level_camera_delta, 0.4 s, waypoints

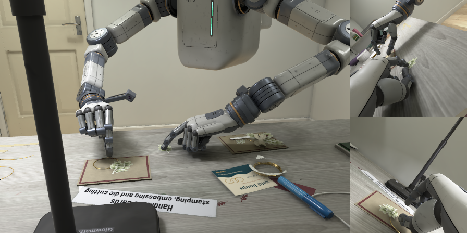R -144 259 564, 25 71 -66, 22 -70 -68, 8, tips 15 30 124, 15 64 125, 7 44 71, -10 41 62, -21 40 56. L 31 312 620, -32 95 0, 95 32 3, 0, tips 33 -78 95, 27 -113 120, 6 -41 64, -10 -38 59, -22 -37 55. Camera 296, -1 32 95, 100 2 0

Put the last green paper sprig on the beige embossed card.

R504474561496499500500t500500501i500499500m500500503r500500504l500499502 L452505573500502498500t500500500i502508503m500500500r500500500l500500501
